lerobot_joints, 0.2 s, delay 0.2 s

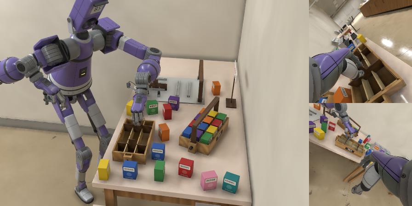R joints 149 110 -98 131 97 -78 1, 340 -362 222, 0 0 -100, 92 39 0, 74, tips 15 2 124, 24 91 125, 6 91 125, -10 40 66. L joints 100 22 -79 84 69 -51 1, 587 -60 88, 13 -3 -99, -50 86 -9, 0, tips 16 -44 123, 22 -58 125, 4 -57 126, -10 -40 67. Torso joints 434. Base. Camera 1619 -986 1064, -60 60 -53, 71 70 0
{"right_j1.pos": 149.1, "right_j2.pos": 109.7, "right_j3.pos": -97.7, "right_j4.pos": 131.4, "right_j5.pos": 97.2, "right_j6.pos": -78.1, "right_j7.pos": 1.3, "right_grip.pos": 77, "right_thumb_x.pos": 14.9, "right_thumb_y.pos": 2.4, "right_thumb_z.pos": 124.4, "right_index_x.pos": 23.8, "right_index_y.pos": 90.9, "right_index_z.pos": 125.2, "right_middle_x.pos": 6.1, "right_middle_y.pos": 91.0, "right_middle_z.pos": 125.5, "right_ring_x.pos": -10.2, "right_ring_y.pos": 40.3, "right_ring_z.pos": 66.3, "left_j1.pos": 100.4, "left_j2.pos": 21.5, "left_j3.pos": -79.4, "left_j4.pos": 83.8, "left_j5.pos": 69.1, "left_j6.pos": -50.9, "left_j7.pos": 1.0, "left_grip.pos": 0, "left_thumb_x.pos": 15.6, "left_thumb_y.pos": -44.0, "left_thumb_z.pos": 122.6, "left_index_x.pos": 21.9, "left_index_y.pos": -58.1, "left_index_z.pos": 125.3, "left_middle_x.pos": 4.0, "left_middle_y.pos": -56.9, "left_middle_z.pos": 126.4, "left_ring_x.pos": -9.9, "left_ring_y.pos": -40.2, "left_ring_z.pos": 66.5, "t1.pos": 433.6, "forward.pos": 0.0, "left.pos": 0.0, "turn_left.pos": 0.0}

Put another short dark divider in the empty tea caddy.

{"right_j1.pos": 149.1, "right_j2.pos": 109.6, "right_j3.pos": -97.8, "right_j4.pos": 131.2, "right_j5.pos": 97.1, "right_j6.pos": -78.0, "right_j7.pos": 1.3, "right_grip.pos": 76, "right_thumb_x.pos": 14.5, "right_thumb_y.pos": 2.5, "right_thumb_z.pos": 124.1, "right_index_x.pos": 23.7, "right_index_y.pos": 91.0, "right_index_z.pos": 125.2, "right_middle_x.pos": 6.1, "right_middle_y.pos": 91.2, "right_middle_z.pos": 125.5, "right_ring_x.pos": -10.2, "right_ring_y.pos": 40.3, "right_ring_z.pos": 66.4, "left_j1.pos": 99.5, "left_j2.pos": 21.1, "left_j3.pos": -79.6, "left_j4.pos": 82.9, "left_j5.pos": 68.6, "left_j6.pos": -50.0, "left_j7.pos": 0.5, "left_grip.pos": 0, "left_thumb_x.pos": 16.6, "left_thumb_y.pos": -56.9, "left_thumb_z.pos": 117.4, "left_index_x.pos": 21.0, "left_index_y.pos": -48.9, "left_index_z.pos": 121.9, "left_middle_x.pos": 4.6, "left_middle_y.pos": -48.8, "left_middle_z.pos": 122.2, "left_ring_x.pos": -9.9, "left_ring_y.pos": -40.2, "left_ring_z.pos": 66.9, "t1.pos": 433.5, "forward.pos": 0.0, "left.pos": 0.0, "turn_left.pos": 0.0}
